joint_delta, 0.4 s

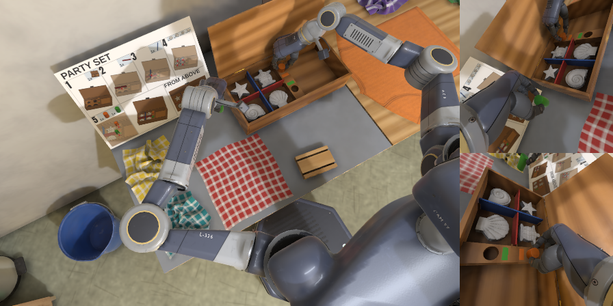R joints 32 82 -83 56 106 -64 -48, 625 -137 80, 0 0 -100, 42 91 0, 10, tips 14 28 124, 16 63 125, 7 45 63, -10 43 56, -22 41 51. L joints 45 96 -91 87 94 -52 3, 567 136 143, 0 0 -100, -77 63 0, 11, tips 14 -28 124, 15 -63 125, 7 -45 62, -10 -43 56, -22 -42 51. Torso joints 484. Base. Camera 162 301 946, 29 -14 -95, -47 -88 -1

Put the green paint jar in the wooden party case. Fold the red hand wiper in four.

R502501501503499499503509t500493500i500507500m500500503r500499502l500500502 L501501501502500500501489t501487497i502513496m500500500r500500500l501501500 B500500500
